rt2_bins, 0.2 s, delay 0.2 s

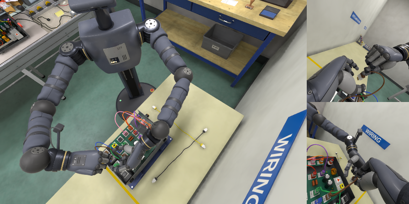R 655 -138 289, 9 32 -94, 32 89 34, 0, tips 15 39 124, 16 53 125, 7 45 62, -10 43 56, -22 42 51. L 660 -124 265, -30 -89 -34, -95 33 -1, 32, tips 15 -14 125, 15 -79 126, 6 -44 74, -10 -40 65, -21 -40 59. Base. Camera 762 62 862, -44 6 -90, 30 95 -8

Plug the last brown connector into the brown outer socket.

0 127 124 128 128 128 128 255 128 128 128 128 128 128 128 128 128 128 128 128 128 128 128 129 141 133 130 125 126 170 128 128 128 128 128 128 128 128 128 128 128 128 128 128 128 128 128 128
